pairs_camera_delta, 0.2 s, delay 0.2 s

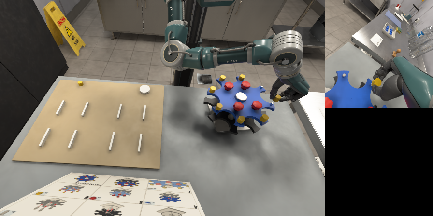R 423 -41 585, -3 59 81, 99 10 -3, 14, tips 15 31 124, 24 58 126, 6 60 125, -10 42 56, -22 42 51. Base. Camera 611, 4 -59 -81

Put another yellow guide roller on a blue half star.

position x=-1 y=+6 z=+10 grip=-13 thumb thumb_x=+3 thumb_y=+15 thumb_z=-4 index index_x=-2 index_y=-9 index_z=-3 middle middle_x=+0 middle_y=-6 middle_z=-3 ring ring_x=+0 ring_y=+0 ring_z=+1 little little_x=+0 little_y=-1 little_z=+1 | base forward=+0 left=+0 turn_left=+0.0
